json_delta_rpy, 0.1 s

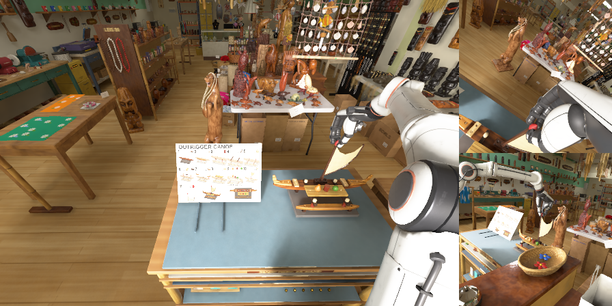R 799 11 348, 0 0 -100, 92 39 0, 7, tips 20 52 177, 34 79 178, 9 81 178, -14 60 83, -31 58 75. Base. Camera 22 189 804, 72 30 -62, 38 -92 0

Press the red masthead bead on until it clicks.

{"arm": {"position": {"x": 0.2, "y": 0.1, "z": -0.5}, "grip": 0.00, "thumb": {"thumb_x": 0.5, "thumb_y": 2.2, "thumb_z": -0.4}, "index": {"index_x": 0.1, "index_y": -1.3, "index_z": 0.5}, "middle": {"middle_x": 0.1, "middle_y": -1.9, "middle_z": -0.8}}}
